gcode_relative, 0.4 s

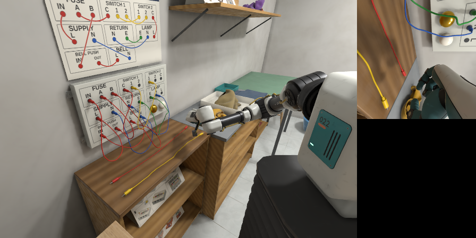R 310 -582 894, -37 -59 -71, 83 -56 3, 9, tips 17 29 107, 18 65 108, 7 43 74, -10 40 66, -22 39 59. Base. Camera 405 329 1404, 1 -88 -47, -100 -1 0

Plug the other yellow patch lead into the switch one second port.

G91 G1 X-16.9 Y-12.8 Z-54.5 A0.1 B-0.1 C-2.4 S9.9
